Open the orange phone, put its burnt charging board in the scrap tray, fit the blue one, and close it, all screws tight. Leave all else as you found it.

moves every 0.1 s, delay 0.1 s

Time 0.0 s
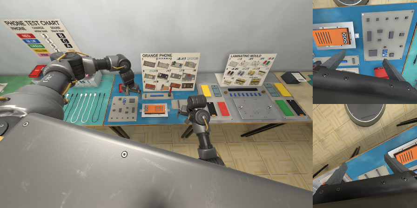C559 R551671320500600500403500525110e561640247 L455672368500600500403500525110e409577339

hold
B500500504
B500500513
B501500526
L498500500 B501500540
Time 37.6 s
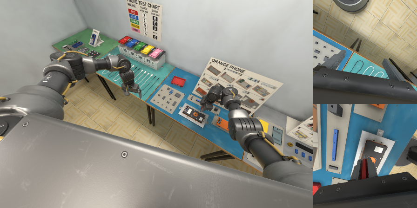C559 R591691349500600500503500400016e594612285 L455671368500600500403500525110e409577339

R500502500500444500500
R500502500500443500500
R500502500500446500500
R500502500501455500500
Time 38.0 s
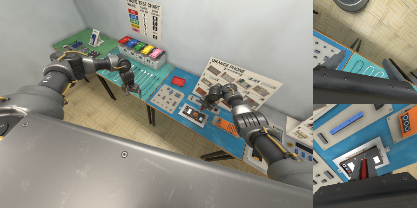C559 R591691349500600500574500433016e597607288 L455671368500600500403500525110e409577339

R500502500501466500500
R500502500500475500500
R500502501500481500500
R499502501500484500500
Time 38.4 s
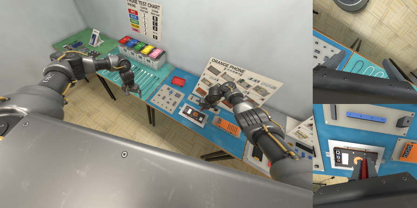C559 R591691348500600500598500481016e598604289 L455671368500600500403500525110e409577339

R500502500500485500500
R500502500500486500500
R500502500500487500500
R500502500500492500500
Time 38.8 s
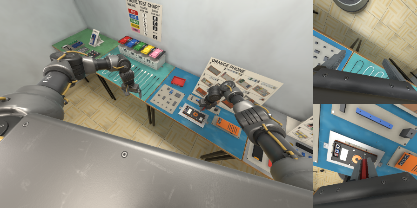C559 R591691348500600500600500503016e599603290 L455672368500600500403500525110e409577339

hold
hold
R500498500500503500500
R500495500500509500500
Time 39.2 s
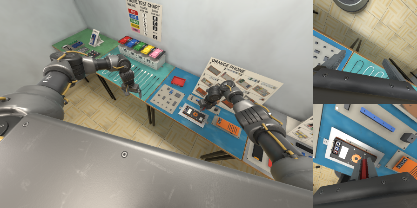C559 R591691348500600500599500511016e599603290 L455671368500600500403500525110e409577339

R500495500500527500500
R500497500500545500500e497510493
R499499500500553500500
R499500500500555500500
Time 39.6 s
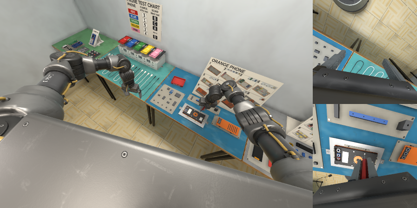C559 R591689348500600500597500474016e598605289 L455672368500600500403500525110e409577339

R498500501500555499500
R498500501500555500500
R497500503500554500500
R497500502500555500500
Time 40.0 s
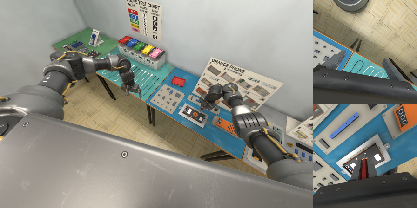C559 R590689349500600500549500413016e596609286 L455672368500600500403500525110e409577339

R496500502500555499500
R496500502500555500500
R496500503500555500500e485515491
R497500503500554500500
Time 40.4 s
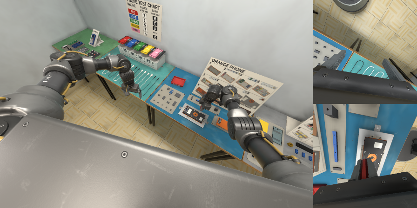C559 R589689350500600500470500405016e592613284 L455672368500600500403500525110e409577339

R495500503500555500500
R496500504500555499500
R496500503500555499500
R495500503500554499500
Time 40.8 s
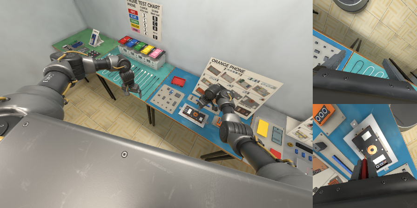C559 R587689351500600500410499456016e585619281 L455672368500600500403500525110e409577339

R495500503500554500500
R496500503500554500500
R497500503501554499500
R496500503500554499500
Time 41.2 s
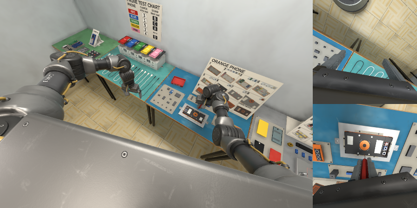C559 R585689352499600499406500534016e579623278 L455672368500600500403500525110e409577339

R496500502500555500500
R496499503500555500500
R496500502500555499500
R497500502500554499500
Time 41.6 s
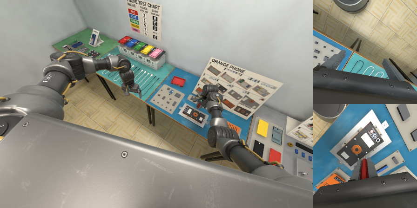C559 R584689354499600500460500591016e573624277 L455672368500600500403500525110e409577339

R497500501500554499500
R498499501500555499500
R498499501500555500500
R498500500500554500500e492495507
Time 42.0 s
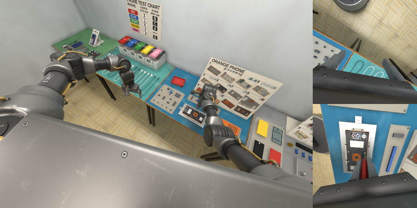C559 R582689354500600500538500593016e569623279 L455672368500600500403500525110e409577339

R499500500500554499500
R500500500500555499500
R500500500500556500500
R500502499499552500500
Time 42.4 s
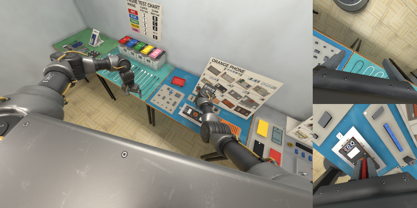C559 R582689354500600500593500538016e565620283 L455672368500600500403500525110e409577339

R499502500499538500500
R499501500500522499500e497495505
R500500500500510499500
hold
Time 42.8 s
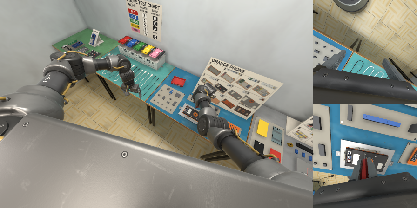C559 R582690354500600500598500481016e562616287 L455672368500600500403500525110e409577339

hold
hold
R500501500
R500502500
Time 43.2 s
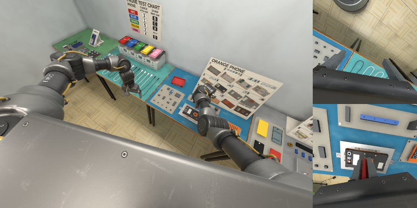C559 R582690354500600500598500478016e562616288 L455672368500600500403500525110e409577339

R500503500
R500504500
hold
hold
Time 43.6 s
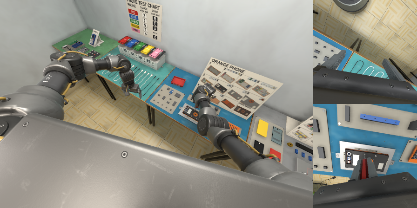C559 R582691355500600500598500479016e562615288 L455672368500600500403500525110e409577339

hold
R501502500500478500500
R501502500500455500500
R501502500501446500500
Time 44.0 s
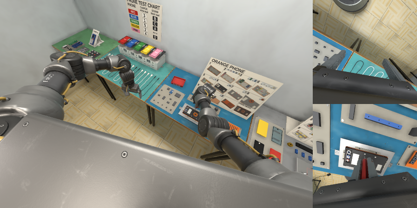C559 R582691355500600500600500499016e562616287 L455672368500600500403500525110e409577339

R501502500501445500500
R501502500500444500500
R500502501500444500500
R500502501500444499500
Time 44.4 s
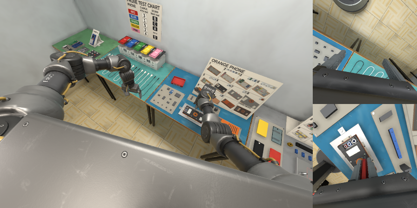C559 R582691355500600500571500571016e566621282 L455672368500600500403500525110e409577339

R500502501500444499500
R500502501500444500500
R500502500500445500500
R500502500501445500500
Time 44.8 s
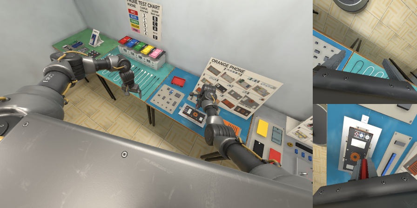C559 R582691355500600500498500600016e570623280 L455672368500600500403500525110e409577339

R500502500500444500500e514499499
R499502500500444500500
R499502500500444500500
R499502500500444500500
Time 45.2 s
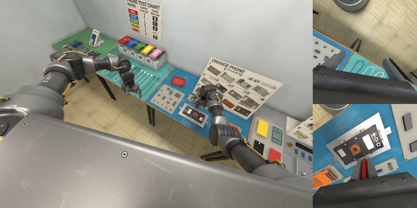C559 R582691355500600500427500568016e575623279 L455672368500600500403500525110e409577339

R499502500500445500500
R499502500500445500500
R499502500500444500500
R499502500500445500500
